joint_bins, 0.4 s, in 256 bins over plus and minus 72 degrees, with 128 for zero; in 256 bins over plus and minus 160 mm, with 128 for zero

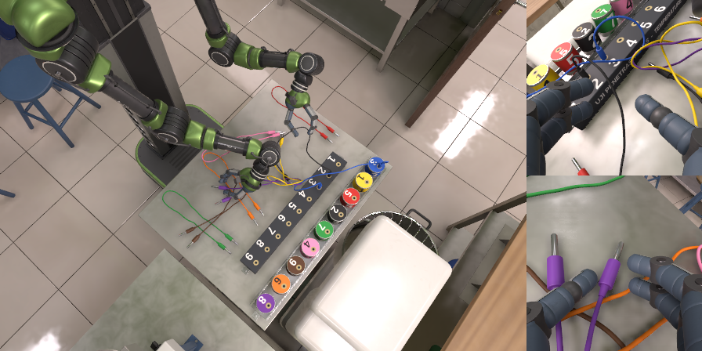R joints -29 26 58 -45 -106 -148, 470 -119 22, -61 -54 -58, -78 54 31, 27, tips 0 -24 146, 12 20 146, -12 20 146. L joints 18 6 105 54 -112 7, 576 194 143, 71 -53 -47, -71 -56 -43, 37, tips 0 27 145, 12 -26 146, -12 -26 146. Torso joints 623. Base. Camera 855 -362 1369, -21 26 -94, 76 65 1

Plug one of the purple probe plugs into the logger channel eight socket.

129 129 127 128 127 129 54 128 149 127 128 125 128 128 125 128 128 128 128 128 128 128 75 128 128 128 128 128 128 128 128 128 128 128 128 128
